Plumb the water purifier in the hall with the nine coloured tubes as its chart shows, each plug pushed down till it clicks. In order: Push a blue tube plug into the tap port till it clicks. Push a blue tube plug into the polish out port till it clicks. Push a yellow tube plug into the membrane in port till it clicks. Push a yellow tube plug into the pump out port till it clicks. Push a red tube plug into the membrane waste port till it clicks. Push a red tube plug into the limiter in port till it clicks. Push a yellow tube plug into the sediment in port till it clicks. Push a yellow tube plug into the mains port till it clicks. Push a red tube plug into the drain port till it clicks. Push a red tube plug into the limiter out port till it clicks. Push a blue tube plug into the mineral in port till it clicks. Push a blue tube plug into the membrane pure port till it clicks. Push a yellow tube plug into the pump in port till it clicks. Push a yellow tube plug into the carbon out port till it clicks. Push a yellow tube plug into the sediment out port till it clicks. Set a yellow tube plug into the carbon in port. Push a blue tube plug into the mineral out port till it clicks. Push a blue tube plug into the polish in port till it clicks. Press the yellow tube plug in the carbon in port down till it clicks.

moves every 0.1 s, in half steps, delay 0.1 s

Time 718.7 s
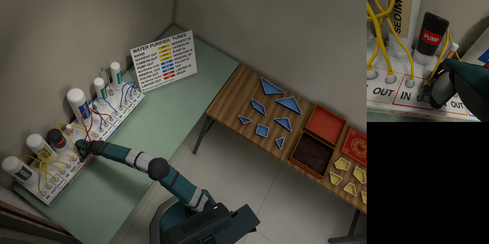C563 R399881386473594479437499578004t519533606i518559608m506545562e506797341

Ri504483490
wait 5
R502506499
R502496499
R502494499
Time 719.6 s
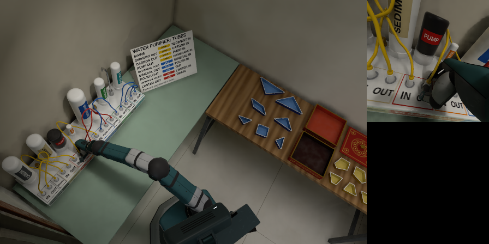C563 R399881386473594478437500577004t518533606i518558608m506545562e506797341

hold
R501498498
R500500500
hold
Rt501514492i504485490
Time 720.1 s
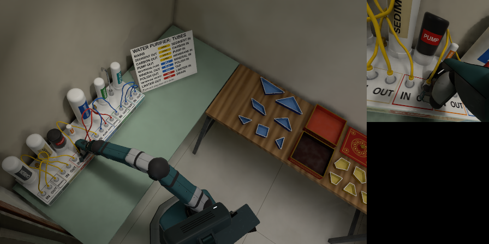C563 R399881386473594478437500578004t518533607i519558608m506545562e506796341

Rt500510494i502488492
Rt500506497i502491495
Rt500505497i502493496
R501500498t500502499i501498499
Rt500499500i500501500
Rt500496501i499503500
Rt500494502i499505500
Rt499492501i498510499m500499505
Rt499496500i499508499m500499506
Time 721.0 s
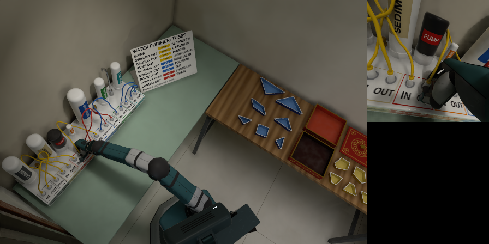C563 R399881386473594478437500578009t518530607i518561609m506545562e506796341

Rt499499498i499504499m500501507
Rm500500506
Ri500499500m500500505
Rm500499504
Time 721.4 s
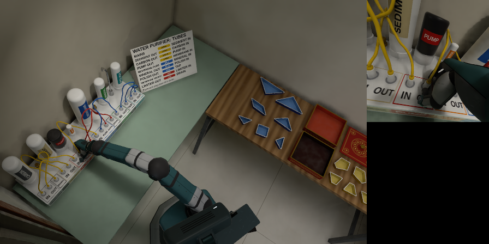C563 R399881385474594478437500578016t517526607i517569608m506545570e506796341

Ri500499500
hold
R501498502
R502490506
R504482507500502500500
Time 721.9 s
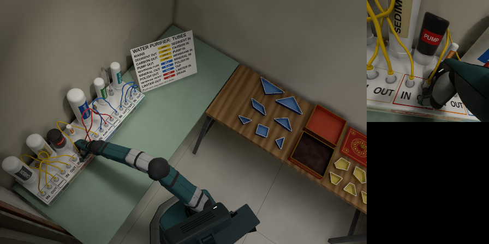C563 R399881386474594478437500578015t517526606i517568608m506543574e506796341

R507476509
R509474508
R509472504
R512470499
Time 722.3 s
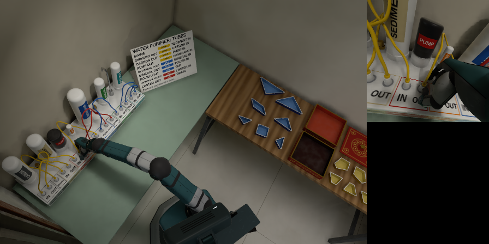C563 R401876387473594479438500578015t517526606i517568608m506543574e509794341

R519470494
R526474488
R532482482
R537490475
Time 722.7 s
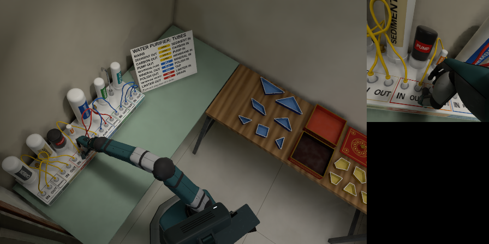C563 R404871386473594479438500578015t517526606i517568608m506543574e512790339

R536494473
R533496470500498500500
R525496464500496500500
R519496459499494498500
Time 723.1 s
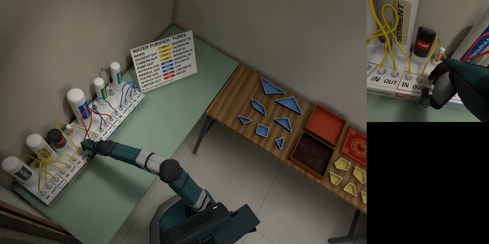C563 R412869380473594479437500578015t517526606i517568608m506544574e519784335

R513494451499494498500
R508494441500492500500
R498496428500488500500
R488496416500486500500
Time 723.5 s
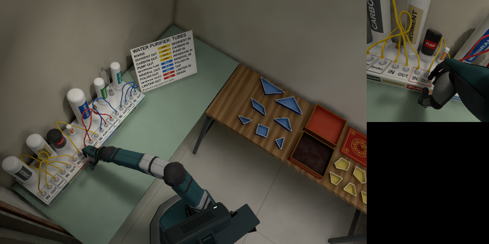C563 R415868370474594477433500575015t517526606i517568608m506544574e523781331

R474498410499484498500
R461498407500482500500
R448500407500482500500
R443500410500482500500
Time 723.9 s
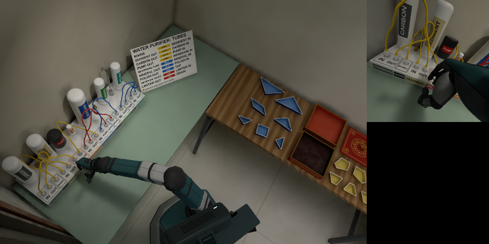C563 R409867350478594474424500565015t517526606i517568608m506544574e520781325

R435500412500484500500
R430498416500484500500
R433498432500488500500
R441500454498492501500
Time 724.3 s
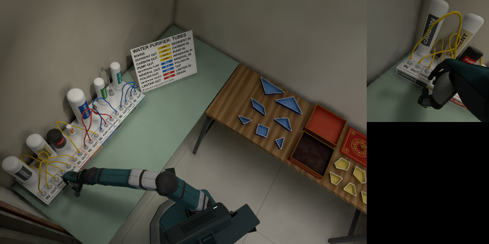C563 R397867334481594472417500556015t517526606i517568608m506544574e513785322

R446500470499494502500
R446500480
R451500495
R455500509
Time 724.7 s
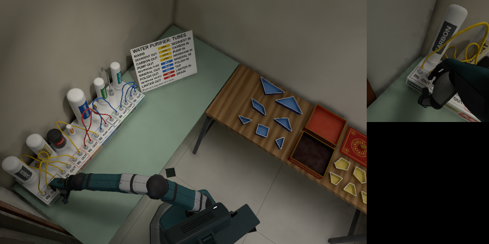C563 R383867327482594471415500552015t517526606i517568608m506544574e502794321

R456502519500502500500
R454504521
R454506521501502502500
R457506517
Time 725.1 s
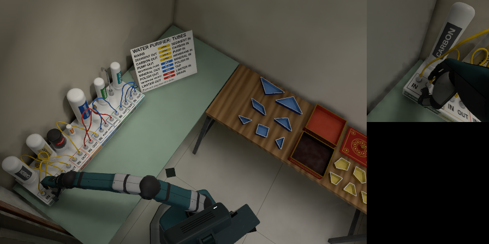C563 R373868331483594471415501553015t517526606i517568608m506544574e494804323

R461512509
R465520502
R476528495
R485530492
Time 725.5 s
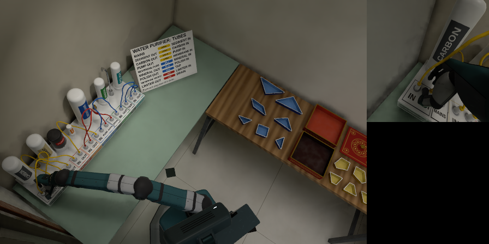C563 R365871332482594471415500553015t517526606i517568608m506544574e488814323

R491528490500498500500
R491526490
R491524492
R494522493
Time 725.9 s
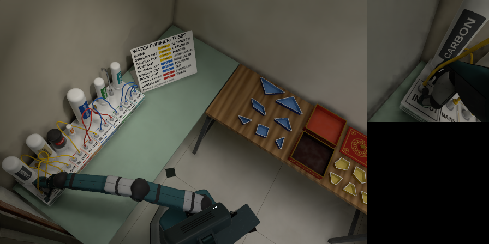C563 R363877330483594471415500552015t517526606i517568608m506544574e486817323

R497512497
R498504499
hold
hold
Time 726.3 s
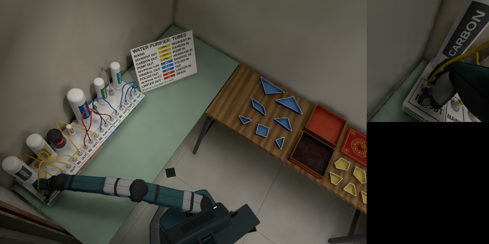C563 R362880329482594470415500552015t517526606i517568608m506544574e485819323

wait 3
Rt501505500i501495500
hold
Ri500495500
Rt500502500i500495500
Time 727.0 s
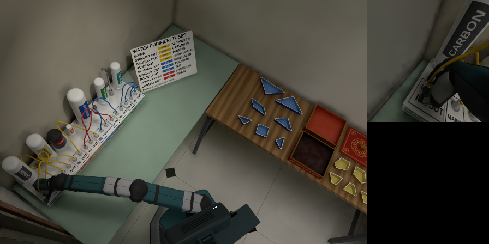C563 R362880329482594470415500552008t518530606i518563608m506544574e485819323

Rt499499500i500495500
Rt500496500i501495500
Rt500496500i501495500
Ri501495500
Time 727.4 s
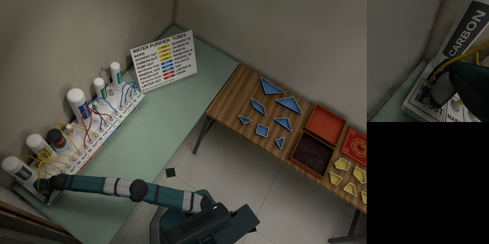C563 R362880329482594470415500552008t517529606i518559608m506544574e485819323

Rt501507498i501495497m500500499
Rt501514495i502490493m500500497
Rt502518492i503486489
R502498499t501515493m500500497
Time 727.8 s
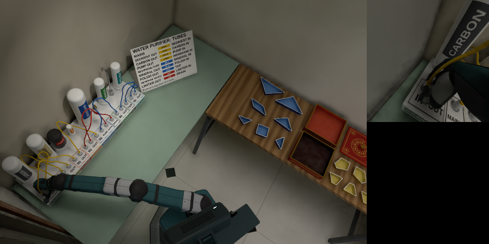C563 R362880329482594470415500552004t518531606i519557608m506544572e485820323

Rt501516492i503483489m500500497
R500502500m500500497
R500508500500500500500m500500497
R502514499i504482488m500500497
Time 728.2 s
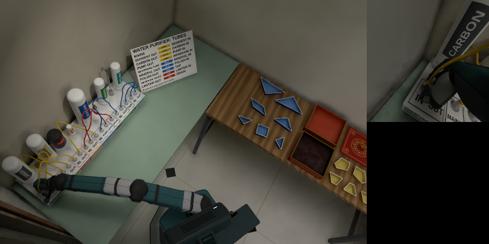C563 R362879329482594471415500552003t518533606i518558609m506544568e485819323

R502520499
R502526499m500500497
R502528499
R500524500
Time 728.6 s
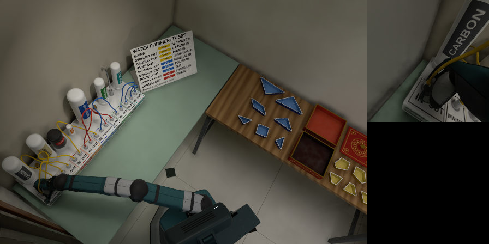C563 R362881329481594471415499552003t519533606i518558609m506544565e485819323

Rm500501498
hold
hold
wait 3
R500506500
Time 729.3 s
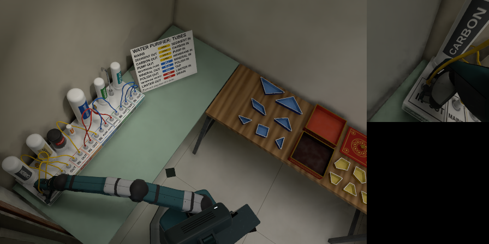C563 R362881329481594471415499552004t519533606i518558608m506545563e485820323

R500494500
R502492499
Rt500513493i504483489
R502496499
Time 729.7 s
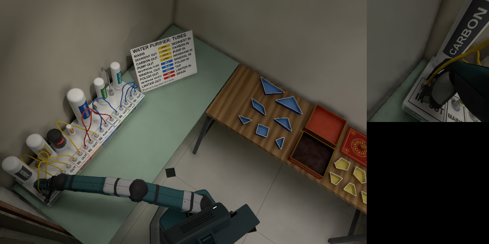C563 R362880329482594471415500552003t518533607i518558609m506545563e485819323

R500498500t500514492i504482488
Rt500515491i504482487
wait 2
Rt500508496i502490494
Rt499500500i499500500
Rt500497501i499502500
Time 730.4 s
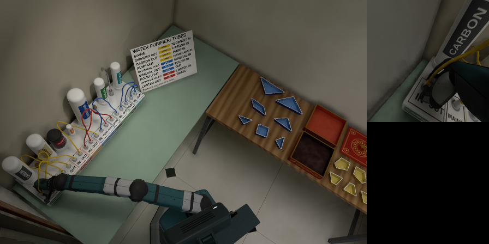C563 R362880329482594471415500552003t518533607i519558609m506545563e485819323

Rt500495501i499504500
Rt499491500i499511499m500499503
Ri499509498m500499506
Rt499498499i499505499
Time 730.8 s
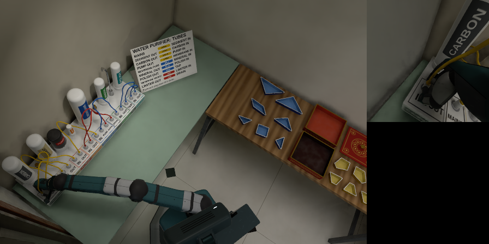C563 R362880329482594471415500552011t518528608i518563609m506544563e485819323

Ri500501499m500500506
Rt500502499i500499500m500500506
hold
Rt500501500m500500503
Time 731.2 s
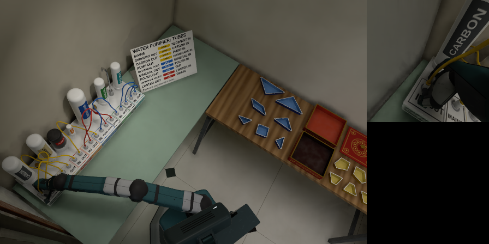C563 R362880329482594471415500552016t517525607i517568608m506543571e485819323

hold
hold
R502498499
R504496499
hold
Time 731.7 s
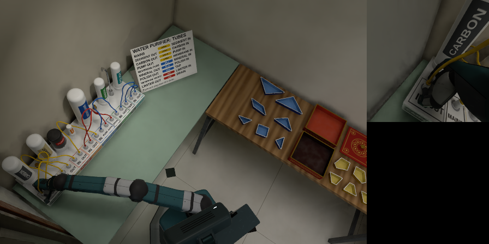C563 R362880329482594470415500552015t517526607i517568608m506543574e485819322

hold
hold
Rt501505500i501495500
hold
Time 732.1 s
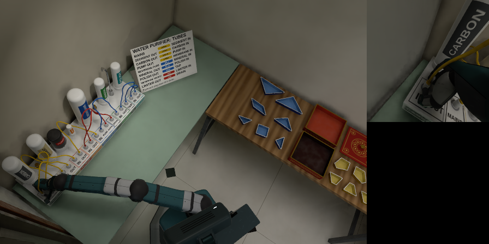C563 R363880329482594470415500552013t517527607i517567608m506543574e485819322

Rt500504500i500495500
Rt500502500i500495500
Ri501495500
Rt500502500i501495500
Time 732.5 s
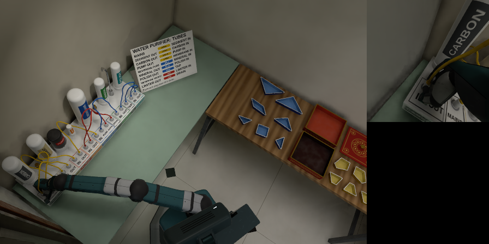C563 R363880329482594470415500552006t518531607i518561608m506543574e485819322

Rt500503500i500500499
Rt500504499
Rt501503498i501495497
Rt501508495i502488494m500500497
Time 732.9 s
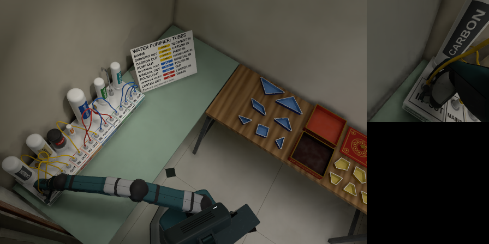C563 R363880329482594470415500552003t518534606i518560608m506543574e485819322

Rt502514492i504483491
Ri503483491m500500497
Rt502516491m500500497
Ri504483490m500500497
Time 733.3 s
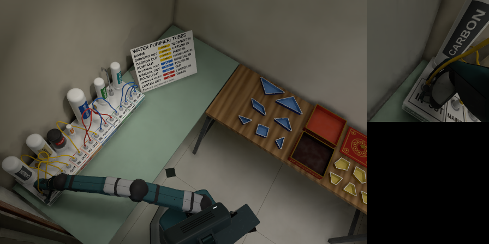C563 R362880329482594471415500552003t518533606i518559608m506543571e485819323

Rm500500497
Rm500500497
hold
R502502499m500500497
R502508499
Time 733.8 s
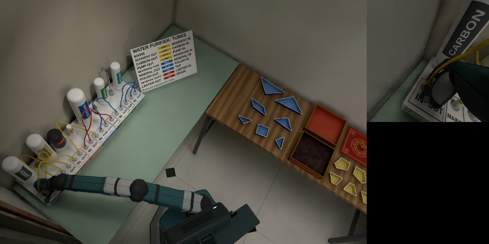C563 R362880329482594471415500552003t518534606i518559608m506544566e485819323

R501514498
R501522498m500501498
R502526499
R502528499
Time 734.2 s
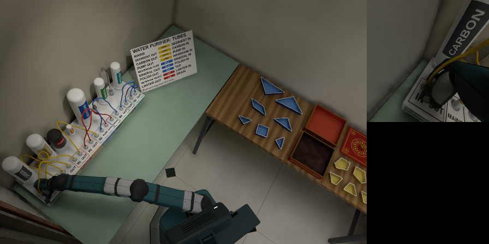C563 R362880329481594471415499552003t518534606i518559608m506544564e485819323

R502530499
R503530497
hold
R501528496
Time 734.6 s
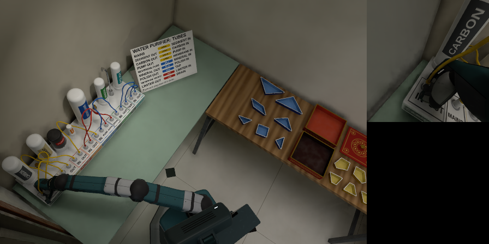C563 R363881329481594471415499552003t519534605i518559608m506545563e485819323

R498528494
R497528497
R498528499
R499528498
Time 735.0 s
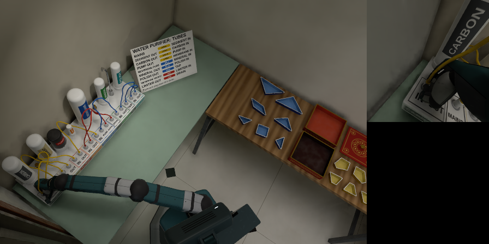C563 R363881329481594471415499552003t519534605i518559608m506545563e485819323

hold
hold
R499528498
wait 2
R499510498
R499496498
R501492498
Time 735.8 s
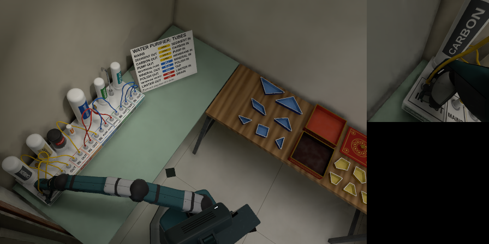C563 R363881330482594471415499552003t519534605i518559608m506545563e485819323

hold
R501498498
R500500500
hold
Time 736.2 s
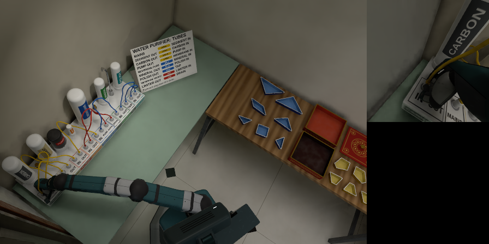C563 R363880330482594471415500552003t519534606i518559609m506545563e485819323

Rt501514492i504484490
Rt500510495i502488493m500501499
Rt500506497i502491495
Rt500505498i502493496
Rt500502499i500498499m500499500
Rt500499500i500501500m500499501
Rt500497500i499503500
Rt500495501i499505500
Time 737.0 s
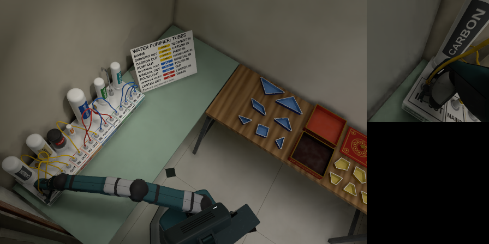C563 R363880329482594471415500552005t519532606i518560609m506545563e485819323

Rt499492500i499510499m500499505
Rt499495500i499507499m500500506
Ri500503499m500500506
Rt499500500m500500506
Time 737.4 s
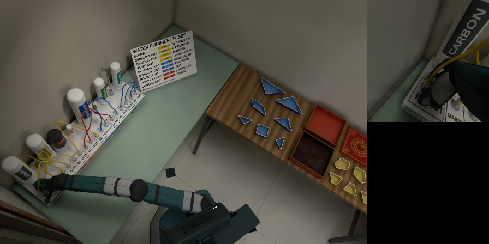C563 R363880329482594471415500552016t518526606i517568608m506544568e485819323

Rm500499505
hold
Rm500500502
hold
R502498499
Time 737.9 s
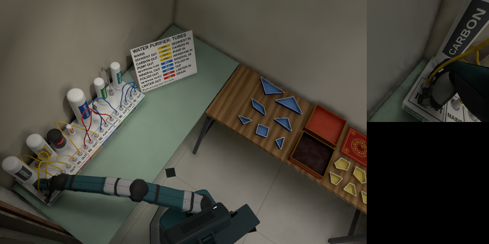C563 R363880329482594471415500552015t517526606i517568608m506543574e485819323

R505490503
R506480507
R507472509500502500500
R509470510
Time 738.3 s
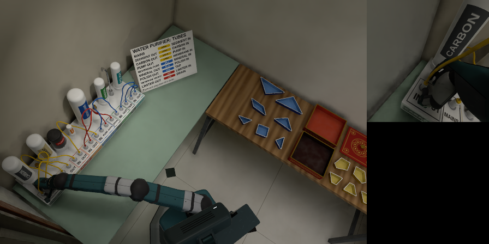C563 R364877330482594471415500553015t517526606i517568608m506544574e487816323

R513466511
R517464510500502500500
R528468504
R541476499
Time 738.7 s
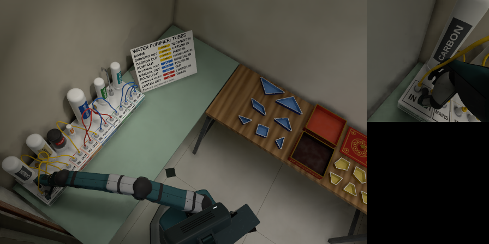C563 R367870332482594471416500553015t517526606i517568608m506544574e489812323

R551484490
R553492483500498500500
R556496478
R556496478500496500500
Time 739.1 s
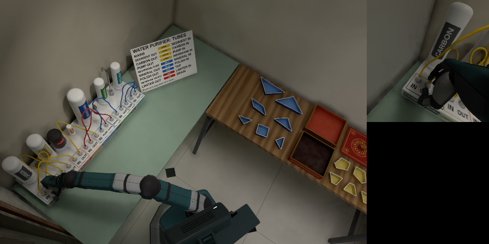C563 R377868330481594471415499553015t517526606i517568608m506544574e497800322

R558498485502496501500
R563498494503496503500
R567498508506498507500
R572498519507498510500
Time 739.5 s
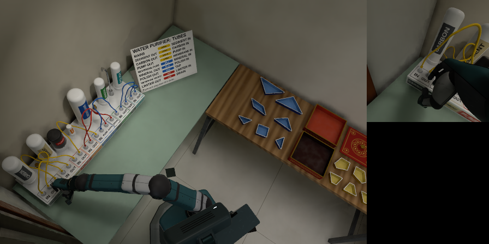C563 R392867328478594473414495551015t517526606i517568608m506544574e511787320

R590498539511500516500
R609498554516502518500
R615498567518504518500
R609500577517508516500
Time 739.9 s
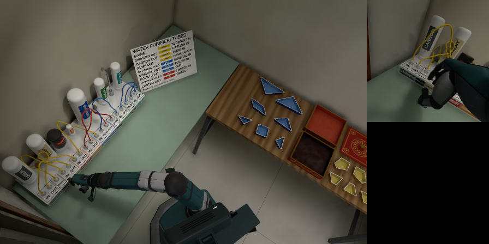C563 R410866336467593481416480550015t517526606i517568608m506544574e524778321

R600502588516512514500
R594500596518514512500
R575500587515514508500
R551502569510512505500
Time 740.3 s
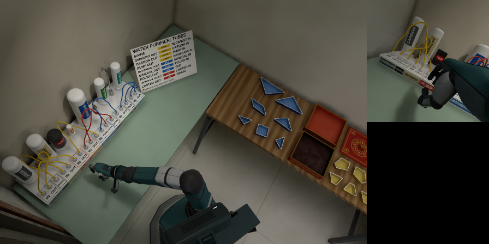C563 R432866356456590497424464554015t517526606i517568608m506544574e541772322

R524502541
R507500519502502499500
hold
hold
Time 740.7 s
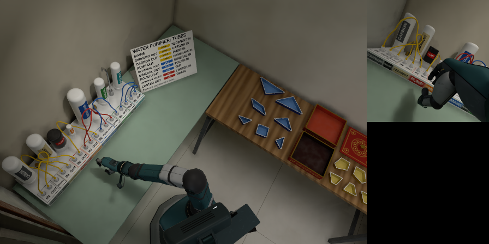C563 R435866361455589501426462556015t517526606i517568608m506544574e542772322

R501500502500500500500
hold
hold
hold
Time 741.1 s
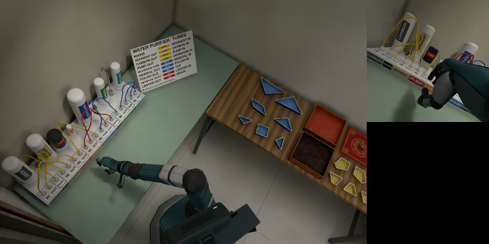C563 R435866362455589501426462556015t517526606i517568608m506544574e542772322

hold
hold
hold
hold
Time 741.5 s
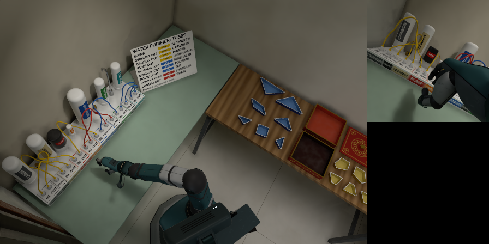C563 R435866362455589501426462556015t517526606i517568608m506544574e542772322

done
